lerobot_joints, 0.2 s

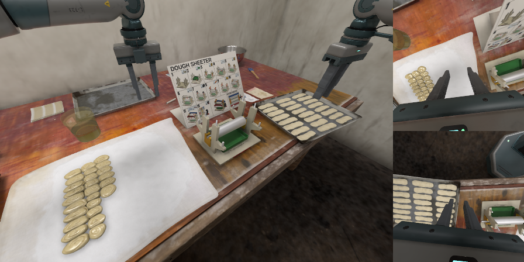R joints 124 51 -115 77 -70 96 -1, 648 -458 234, 0 1 -100, -39 92 0, 30. L joints 120 29 -109 85 -64 89 73, 652 174 235, 0 0 -100, 38 -93 0, 53. Torso joints 604. Base. Head 0 42. Camera 141 -4 516, 74 0 -67, 0 -100 0
{"right_j1.pos": 123.7, "right_j2.pos": 51.1, "right_j3.pos": -115.5, "right_j4.pos": 77.0, "right_j5.pos": -70.5, "right_j6.pos": 95.8, "right_j7.pos": -0.8, "right_grip.pos": 23, "left_j1.pos": 120.0, "left_j2.pos": 29.1, "left_j3.pos": -108.9, "left_j4.pos": 84.6, "left_j5.pos": -63.8, "left_j6.pos": 89.3, "left_j7.pos": 73.1, "left_grip.pos": 42, "t1.pos": 604.4, "forward.pos": 0.0, "left.pos": 0.0, "turn_left.pos": 0.0, "pan.pos": 0.0, "tilt.pos": 42.0}

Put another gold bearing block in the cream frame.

{"right_j1.pos": 124.0, "right_j2.pos": 51.1, "right_j3.pos": -115.4, "right_j4.pos": 77.6, "right_j5.pos": -70.5, "right_j6.pos": 95.9, "right_j7.pos": -0.2, "right_grip.pos": 23, "left_j1.pos": 120.2, "left_j2.pos": 29.6, "left_j3.pos": -108.9, "left_j4.pos": 85.2, "left_j5.pos": -63.9, "left_j6.pos": 89.2, "left_j7.pos": 73.1, "left_grip.pos": 42, "t1.pos": 604.4, "forward.pos": -9.8, "left.pos": 10.9, "turn_left.pos": 2.0, "pan.pos": -0.2, "tilt.pos": 41.9}
